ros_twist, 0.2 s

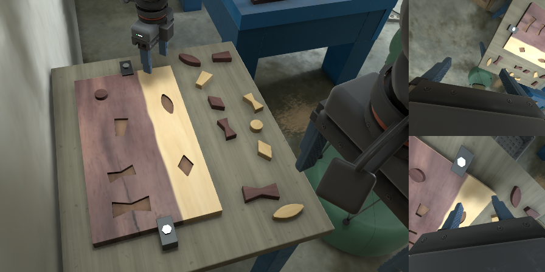R 808 -321 78, 1 0 -100, -80 -60 0, 66. L 839 265 356, 0 0 -100, 0 -100 0, 110. Camera 1041 330 653, -32 -53 -79, -89 46 5

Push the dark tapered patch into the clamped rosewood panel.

right_twist: {linear: {x: -0.155, y: -0.011, z: 0.000}, angular: {x: 0.01, y: -0.02, z: -0.70}}
right_gripper: {position: 0.066}
left_twist: {linear: {x: 0.002, y: -0.003, z: -0.001}, angular: {x: 0.00, y: 0.00, z: 0.00}}
left_gripper: {position: 0.110}
